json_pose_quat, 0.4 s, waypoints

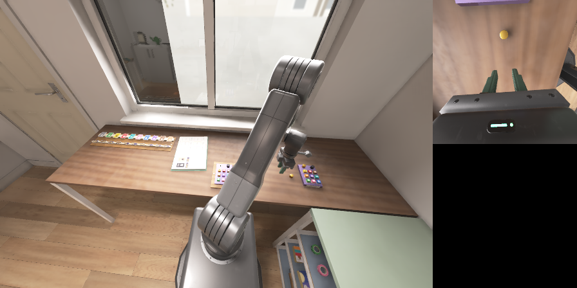R 433 -310 66, 0 0 -100, -100 0 0, 32. Base. Camera -87 6 739, 71 7 -70, 10 -100 0
{"arm": {"position": [0.433, -0.310, 0.066], "rotation": [0.003, -0.708, 0.707, 0.000], "gripper": 0.032}, "base": [0.000, 0.000, 0.000]}

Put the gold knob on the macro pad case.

{"arm": {"position": [0.428, -0.388, 0.051], "rotation": [0.000, -0.707, 0.707, -0.002]}}
